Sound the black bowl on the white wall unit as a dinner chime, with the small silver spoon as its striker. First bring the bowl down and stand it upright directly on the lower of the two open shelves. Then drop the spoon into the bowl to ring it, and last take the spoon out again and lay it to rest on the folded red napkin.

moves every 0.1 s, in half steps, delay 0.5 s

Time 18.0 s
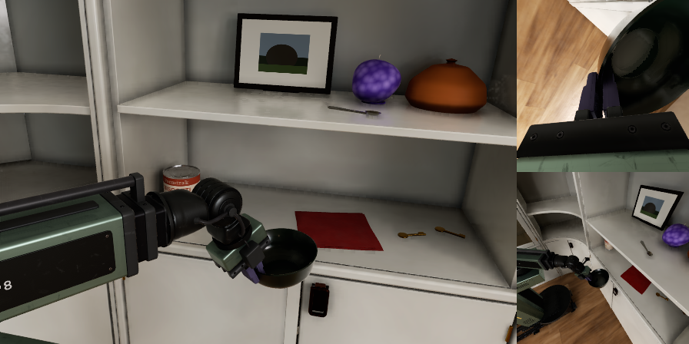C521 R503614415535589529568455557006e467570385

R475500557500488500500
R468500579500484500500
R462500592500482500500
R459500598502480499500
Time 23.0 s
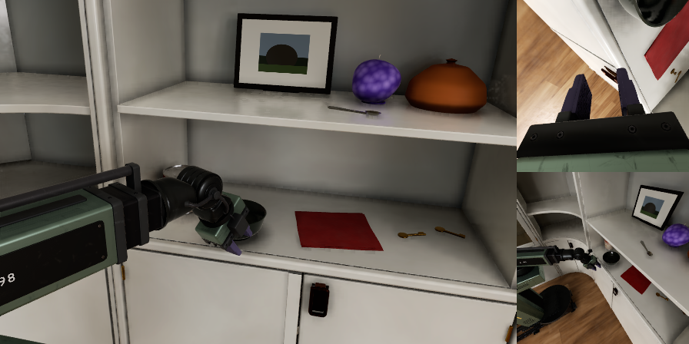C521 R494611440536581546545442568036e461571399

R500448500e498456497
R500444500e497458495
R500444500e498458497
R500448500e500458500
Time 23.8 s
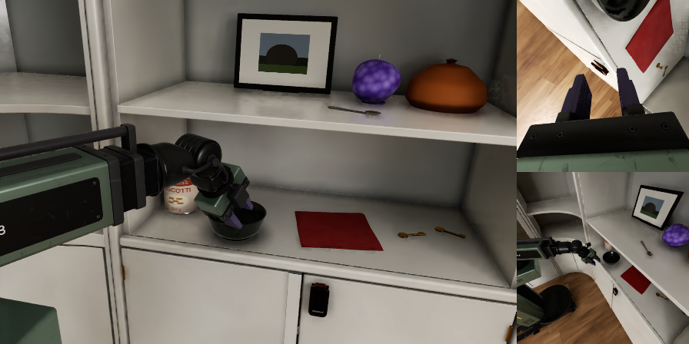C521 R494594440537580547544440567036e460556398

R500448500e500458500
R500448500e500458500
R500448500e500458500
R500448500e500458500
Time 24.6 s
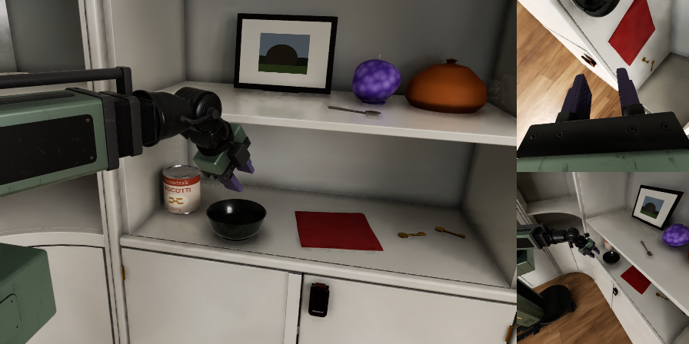C521 R494574440537580547544440567036e460536398

R501450502e500458500
R500450500e500458500
R500448500e499458498
R500446500e499458498
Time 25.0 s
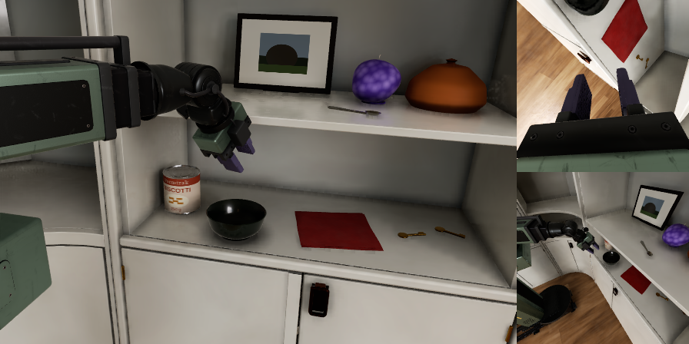C521 R494564440537580547544441567036e460526398

R500448500e500458500
R500448500e500458500
R500452500e501458502
R500458500e502458503
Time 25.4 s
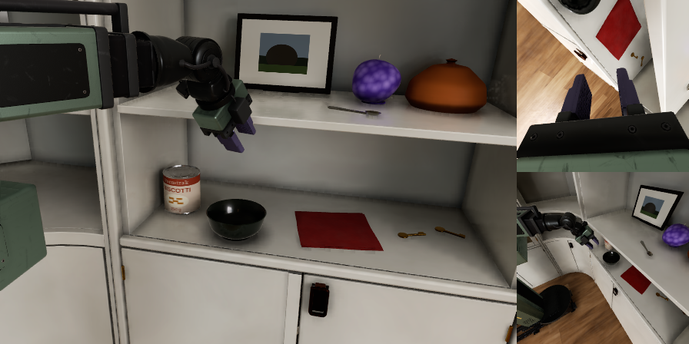C521 R494554440537580547544441567036e461516398

R500466500e503462505
R500476500e501476502
R500488500e501488502
hold
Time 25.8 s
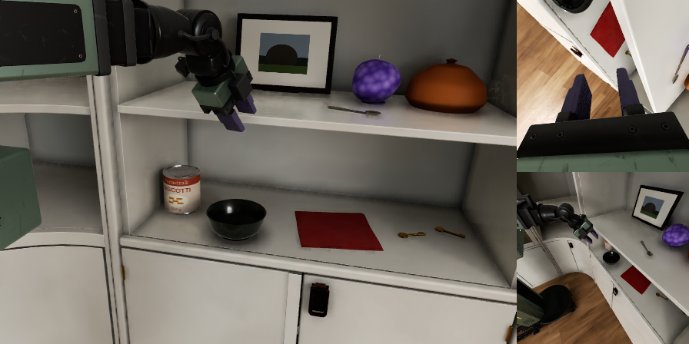C521 R494544440537580547544441567036e460506398

hold
R512500507500500500494
R526500514
R547502524499502503500
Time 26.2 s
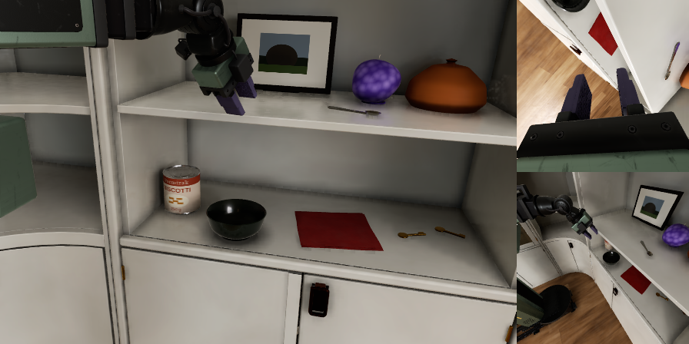C521 R494538440536581545545442568036e461498399

R565502534498502504500
R578504539
R584504541499502503500
R583502543499504503500
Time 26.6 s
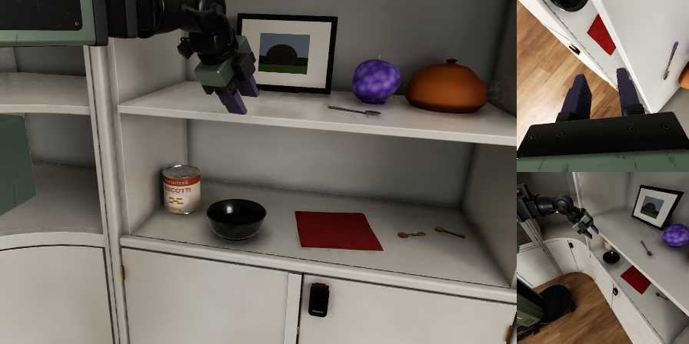C521 R496537441536581546545442568036e462498399

R585502545499504503500
R585502545498502504500
R585502542498502504500
R585502542
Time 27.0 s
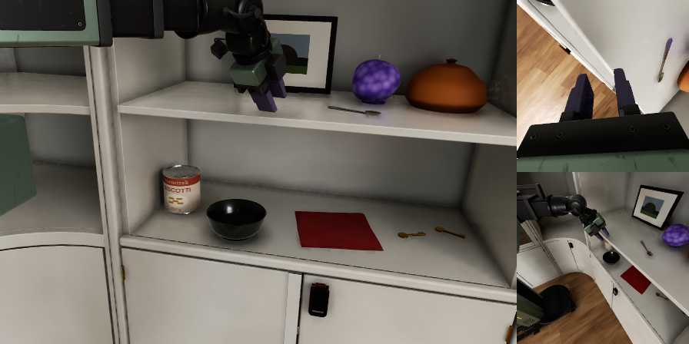C521 R511538449535583544547444568030e475498408

R583502543498502501500
R580502541499504503500
R571502535499504503500
R551502526
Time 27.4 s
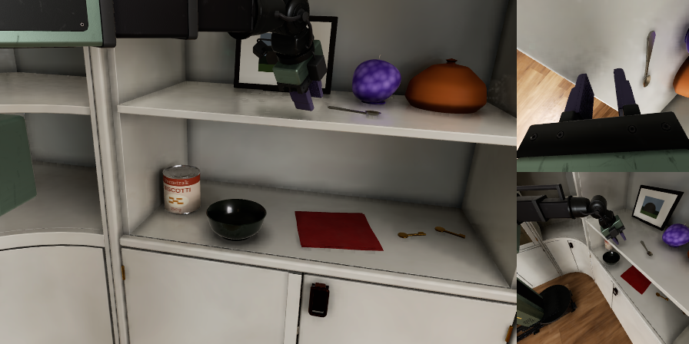C521 R530539459533584542550446568030e494498419

R532500515
R514498507
hold
hold
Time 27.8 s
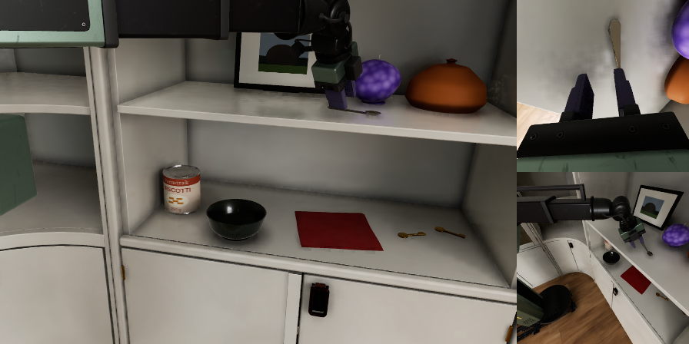C521 R549540468532586541553448567030e513498430

hold
R501504502495500503500
R502510506491500508500
R500516512484500513500
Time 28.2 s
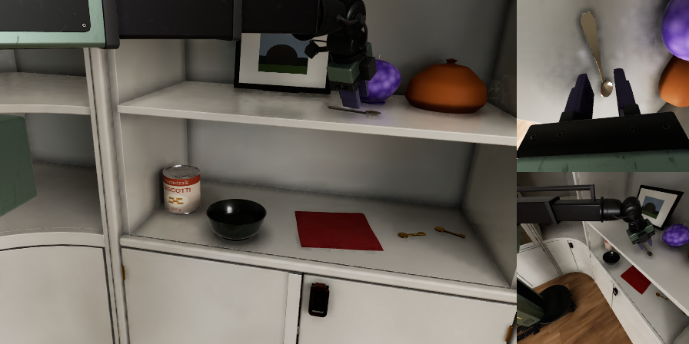C521 R555540471532586541553448567030e520498435

R501520516478498517500
R501520516474498519500
R502516513474498519495
R500512507477498520500
R499510503479500519500
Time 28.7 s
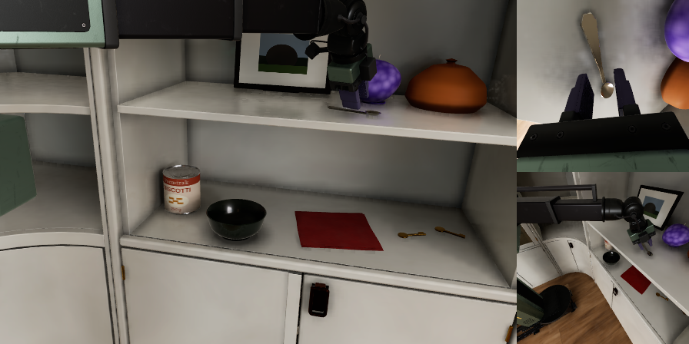C521 R555541472530588538554452569030e522498437

R500508500478500517500
R501506502479500516475
R501504502484500513500
R500502500490500507500
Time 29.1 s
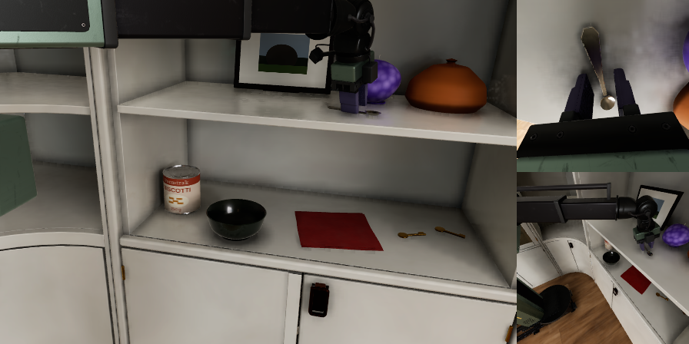C521 R555545475517596521558473577030e528498448

R500500500495500503500
hold
hold
hold
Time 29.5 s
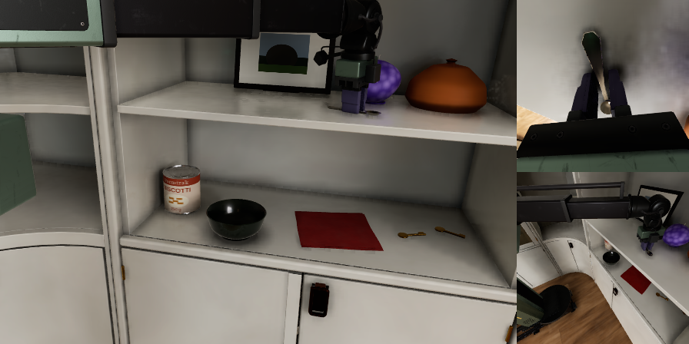C521 R555546476503600505561494579013e535498456

R500500500505500497500
R500500500509500492500
R500498500516500487500
R500496500522500483500
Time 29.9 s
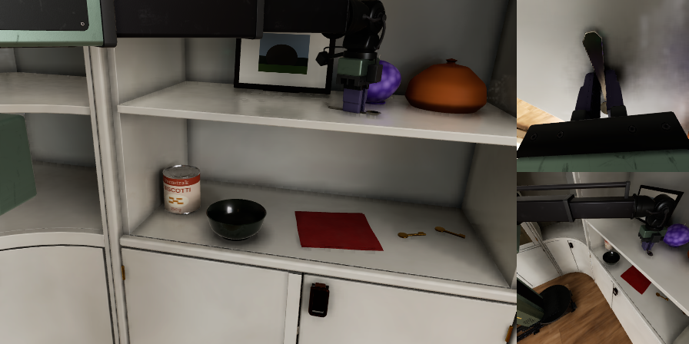C521 R555546475500600500561500579012e537498458

R499492498526500481500
R499488498526500481500
R495486496526500481500
R489484490523500480500
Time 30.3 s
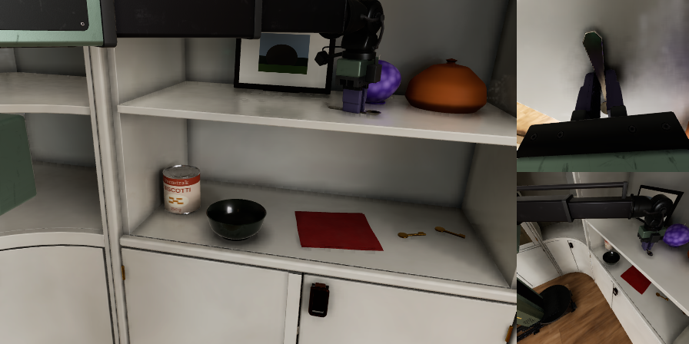C521 R555546476504600505561494579012e535498457

R466484474520500482500
R443486461516502487500
R428486452514502488500
R422488446511502488500
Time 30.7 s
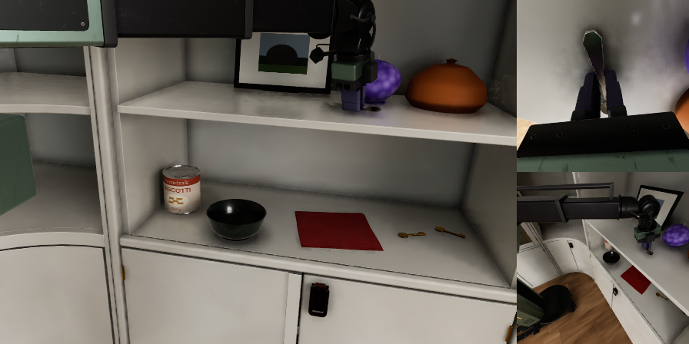C521 R554544475517596523558471576012e529498448

R421488445510502489500
R420488447511500491500
R420488447511500491500
R419486446511502491500
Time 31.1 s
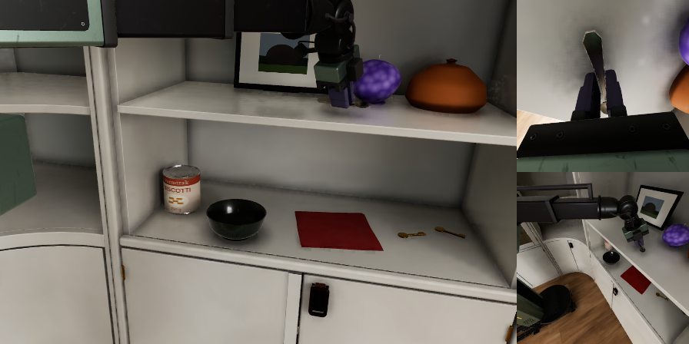C521 R545541469529589536554454570012e516498436

R421486445511502491500
R422486446511502491500
R423484448511502491500
R427484450510500489500
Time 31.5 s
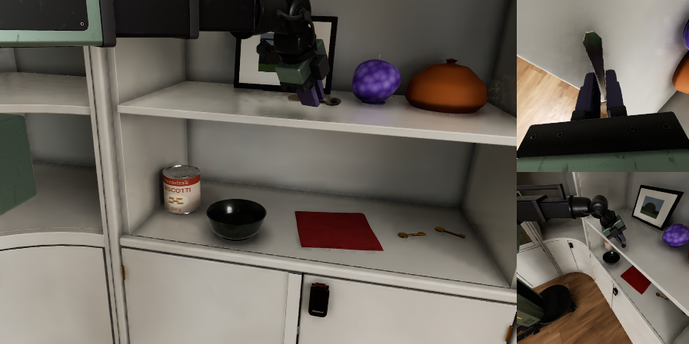C521 R527538457536583543551444566012e495498420

R444488462507500493500
R466492477505500497500
R483498489503500498500
hold
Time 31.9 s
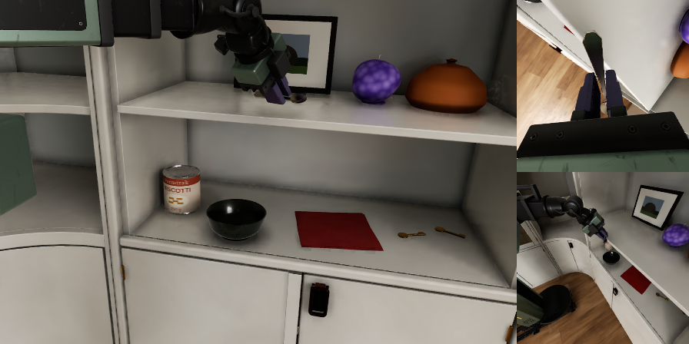C521 R510535444543576549547435559012e474498404

hold
hold
hold
R500504500
